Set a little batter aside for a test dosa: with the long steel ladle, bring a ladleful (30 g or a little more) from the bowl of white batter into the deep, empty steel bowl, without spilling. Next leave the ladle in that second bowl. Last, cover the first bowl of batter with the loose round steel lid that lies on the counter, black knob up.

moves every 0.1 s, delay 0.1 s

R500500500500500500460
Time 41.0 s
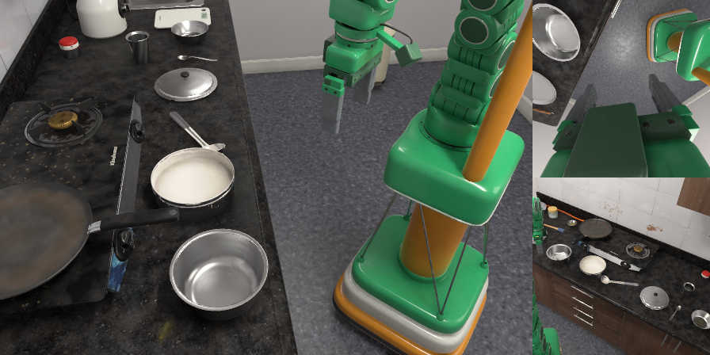C543 R528603399499600499561501580094e577522445

R497502504500500500460
R492506510499501499460
R484511518498502498469
R477516525498503498500
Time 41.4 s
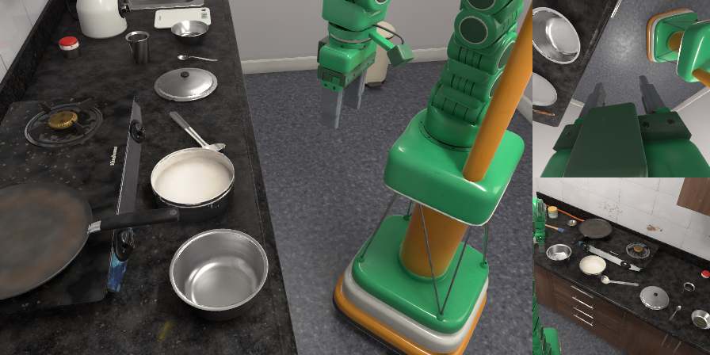C543 R526605402500600498561501579055e575522447

R473520529497504497500
R470521532497504497500
R469521533497504498500
R469521534497504497500
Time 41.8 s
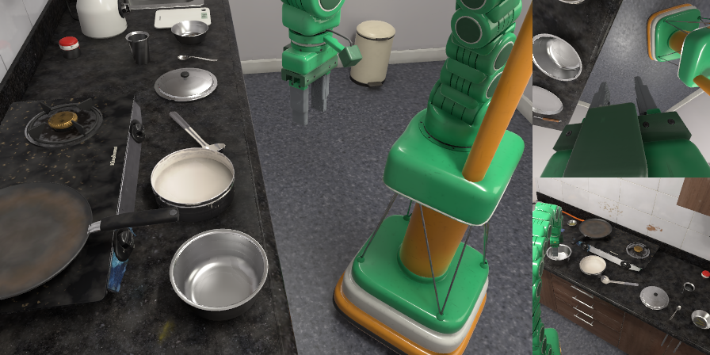C543 R513614416505600494566501575046e563526456

R469522535497504497500e467515530
R469523534497504497500
R469523533497504497500
R467523534497504498500
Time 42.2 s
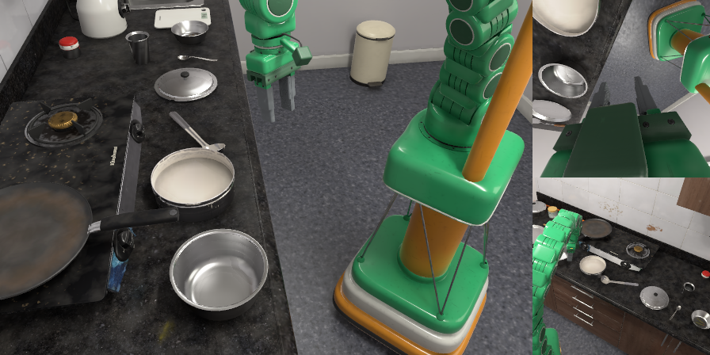C543 R499624431510599489570501571046e549532469

R467522534497504498500
R468521533497504498500
R468523533497504498500
R468523534497504497500
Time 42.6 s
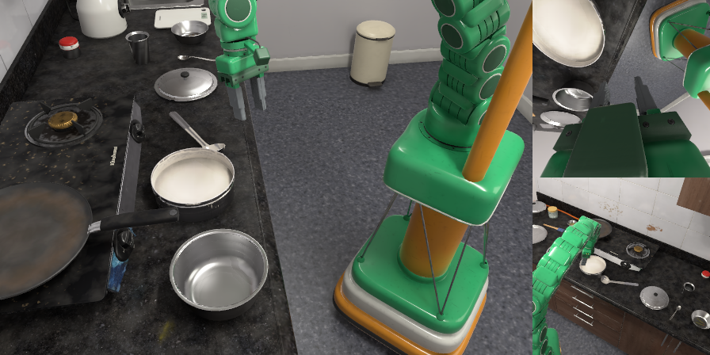C543 R485634446513598483575502567046e535541480

R468523534497504497500
R469523533498503498500
R469523533498504498500
R467523533497504498500
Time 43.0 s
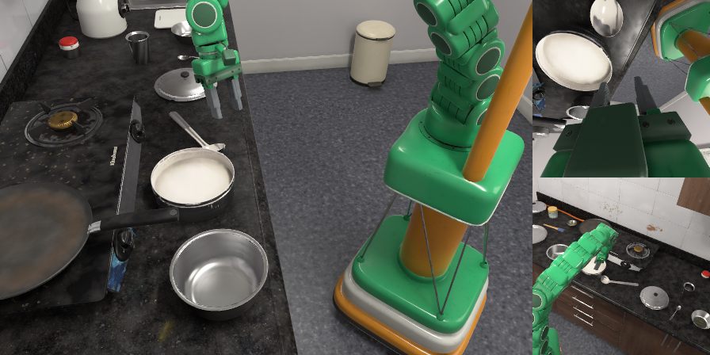C543 R471644461517596477578501562046e522552490

R470525531497503498500
R474528527498503498500
R479532521499502499500e479534506
R483536517500502500500e483533503
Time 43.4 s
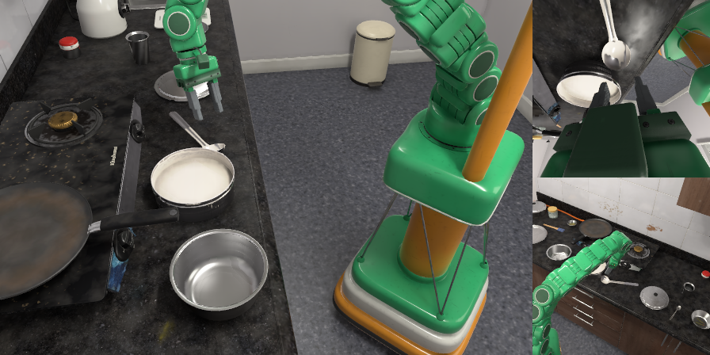C543 R459655474520594472581500558046e509566497

R488539512
R491537509
R493531506
R494522505500500501500
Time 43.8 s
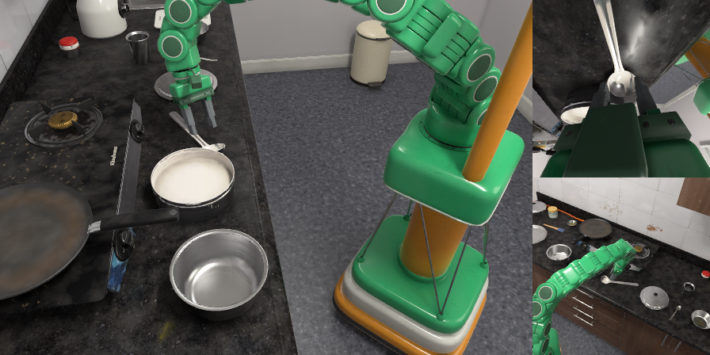C543 R454672480520594472582499557046e502579498

R496513503
hold
hold
hold
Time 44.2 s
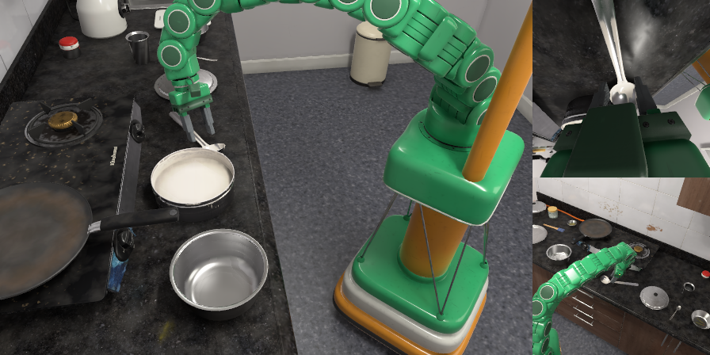C543 R453677481520594472582500557046e500584498

R500501500
R500503500
R500505500
R500505501
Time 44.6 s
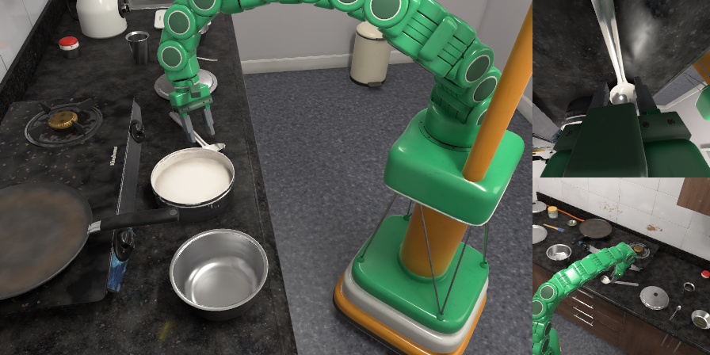C543 R453678481520594472582500557046e500584498

R500505501
R500506501
R500506500
R500505500
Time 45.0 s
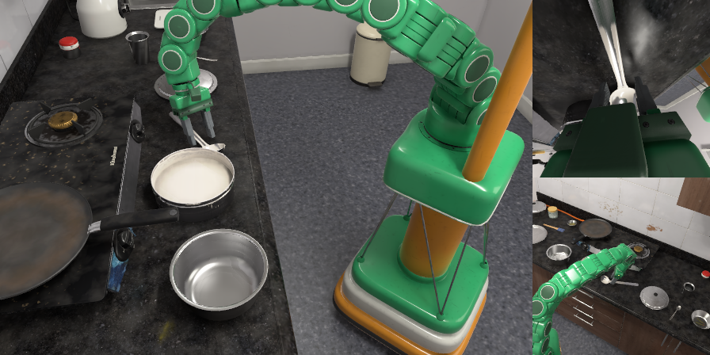C543 R452680481520594472582500557046e499586499

R499505500
R499505501
R500505500
R500504500
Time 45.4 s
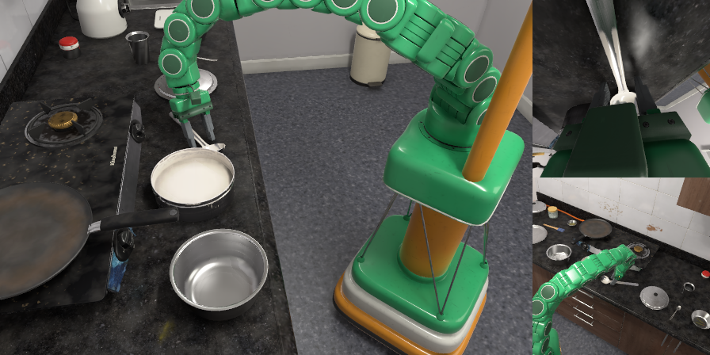C543 R452683481520594472582500557046e499588498

R500503500
R500503500
R500504500
R500500500
hold
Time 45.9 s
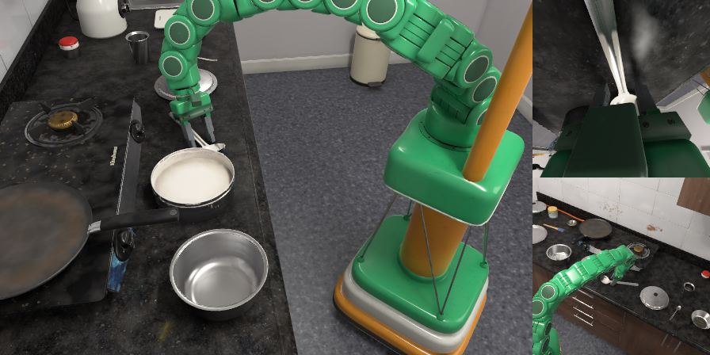C543 R452684481519594472582500557046e499588499

hold
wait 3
R500499500
R500499500501500500460
R500499500501500500460
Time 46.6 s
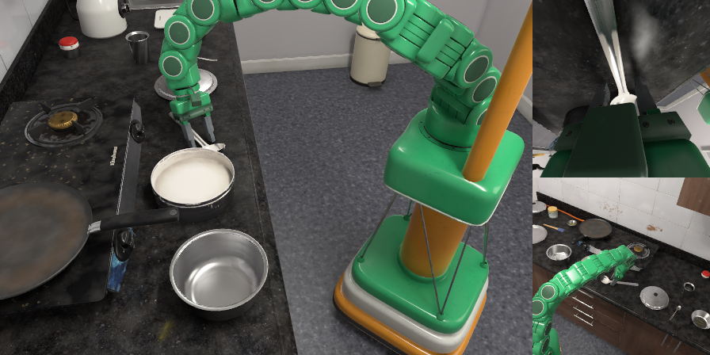C543 R452684481519594472582500557046e499588499

R500499500500500500460
R500500500500500500469
hold
hold
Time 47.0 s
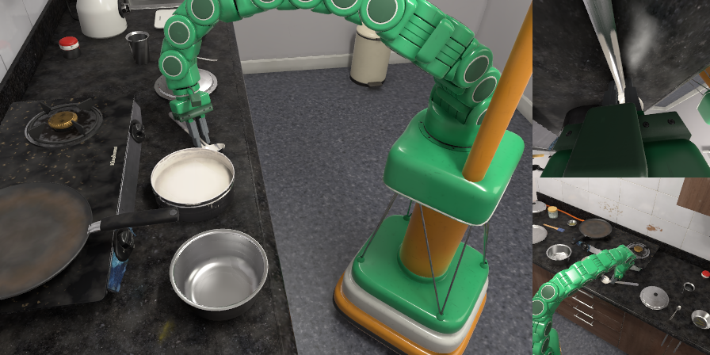C543 R452683481520594472582500557015e499588498

R501499500
R501494500
R500487500
R500476501502502502500
R500467501505504503500
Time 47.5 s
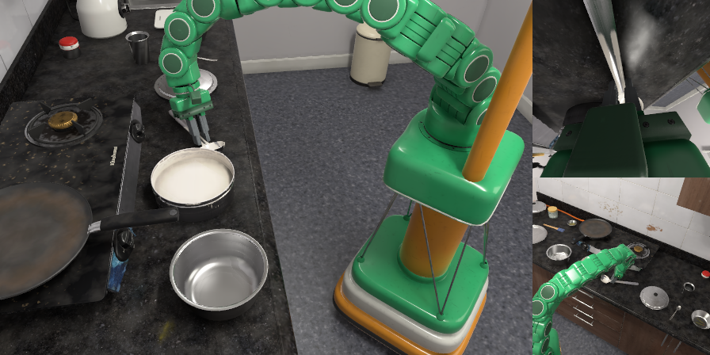C543 R452681481519594473582500557015e499586498

R500461497506505504500
R499461492507506504500
R498467483509507504500
R498473473510507505500
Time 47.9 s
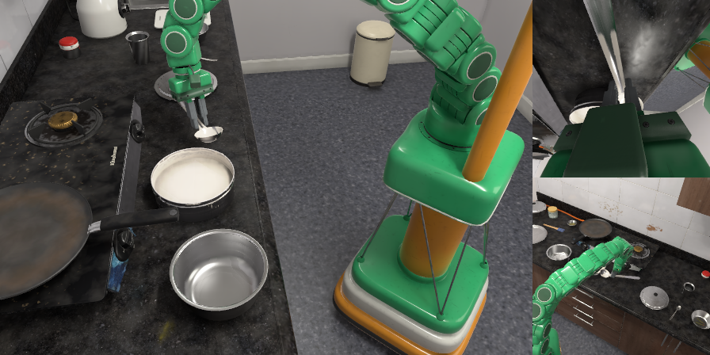C543 R452665480512597480586500551015e506572496

R498482468509507505500
R497490466509507504500
R497494471508506504500
R498496478507505503500
